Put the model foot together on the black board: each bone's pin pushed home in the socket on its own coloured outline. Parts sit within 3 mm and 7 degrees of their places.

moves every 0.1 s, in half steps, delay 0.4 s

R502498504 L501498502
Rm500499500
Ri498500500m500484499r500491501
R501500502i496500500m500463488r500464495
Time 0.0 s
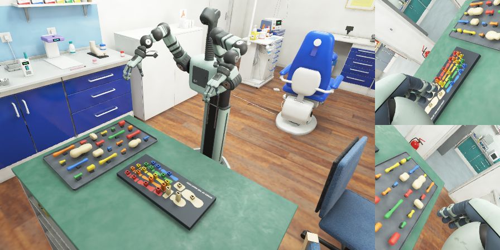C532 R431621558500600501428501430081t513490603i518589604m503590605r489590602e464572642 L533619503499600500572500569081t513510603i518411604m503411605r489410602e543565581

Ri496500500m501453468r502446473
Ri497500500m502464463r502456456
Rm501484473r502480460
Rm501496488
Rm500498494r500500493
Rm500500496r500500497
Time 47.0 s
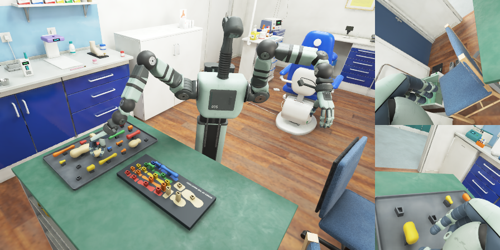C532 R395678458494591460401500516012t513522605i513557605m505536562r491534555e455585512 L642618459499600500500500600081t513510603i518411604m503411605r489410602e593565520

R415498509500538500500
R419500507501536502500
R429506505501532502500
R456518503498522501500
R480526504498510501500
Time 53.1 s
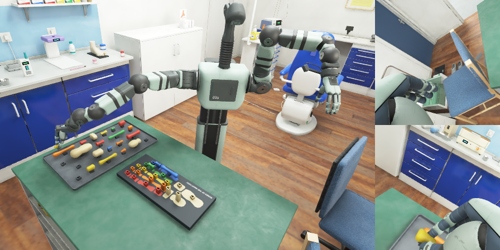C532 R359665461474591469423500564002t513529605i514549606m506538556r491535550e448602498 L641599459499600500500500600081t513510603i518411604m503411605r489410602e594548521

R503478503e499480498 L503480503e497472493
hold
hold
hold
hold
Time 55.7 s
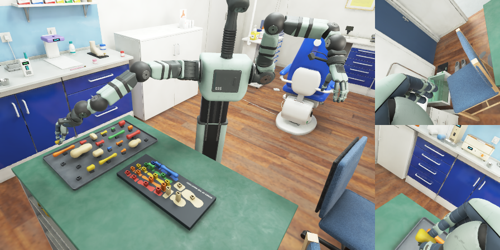C532 R369658455478591466416500554002t513529605i514549606m506538556r491535550e451584498 L646591463499600500496500600081t513510603i518411604m503411605r489410602e596537522

R571518504500464500500t501509497i501491497m500500498r500500498
R571516504500464500500t501506499i501494498
R572514503500464500500t501504499i501495498 L503500503
R572516503500464500500m500500501r500500501
R571516504500466500500t501505498
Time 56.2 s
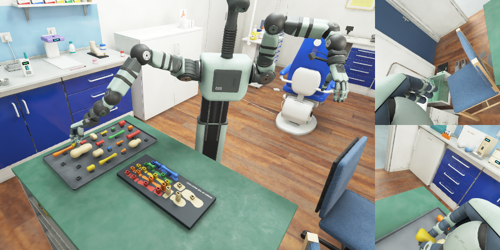C532 R388662456489591460403499524000t513530604i513549606m506537556r491535549e452570505 L646591463499600500496500600081t513510603i518411604m503411605r489410602e596537522

R569516504500466500500r500499502
R571516504500464500500
R571516504500464500500
R570516502500464500500
R570516502498464501500
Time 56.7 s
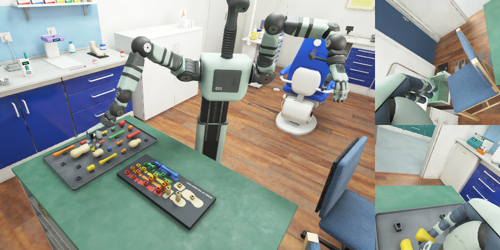C532 R405667456501591459400499495001t513529604i513549605m506537556r491535549e452565509 L646591463499600500496500600081t513510603i518411604m503411605r489410602e596537522

R572516503498464501500
R572516503500464500500
R571516504500464500500
R571514504500464500500
R570514502500464500500
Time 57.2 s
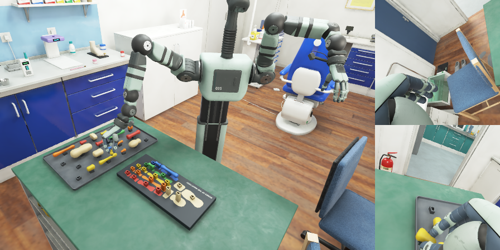C532 R424671456514591461407498463001t514529604i513549605m506537556r492534550e452564510 L646591463499600500496500600081t513510603i518411604m503411605r489410602e596537522

R565518501499464498500
R557524503499468498500
R536530503500480500500
R514534503500492500500
R503522501t499505499m500500501
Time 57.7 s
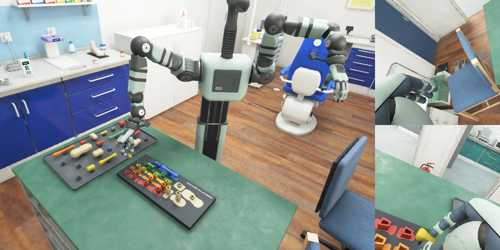C532 R443676456526591468425498434001t514529604i513549605m506537556r492534550e450568509 L646591463499600500496500600081t513510603i518411604m503411605r489410602e596537522

hold
hold
hold
hold
R499500503501500497500
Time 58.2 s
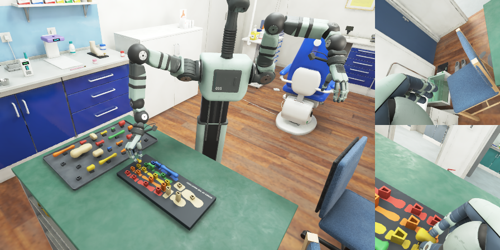C532 R449683456530591471433498425001t513529604i513549605m506537557r492534550e448574507 L646591463499600500496500600081t513510603i518411604m503411605r489410602e596537522

R495504504503500497500
R497506503
R499506503
R501504502
R503504501
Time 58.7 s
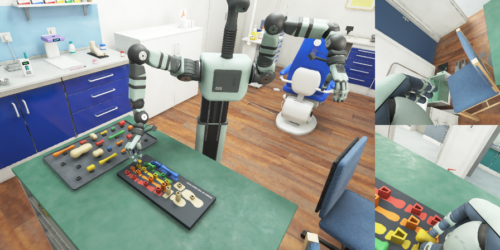C532 R449683457531591472433500425001t512529604i513549605m506537557r492534550e447574507 L646591463499600500496500600081t513510603i518411604m503411605r489410602e596537522

R503504501
R502504504t502505499
R502504504
R502504504
hold
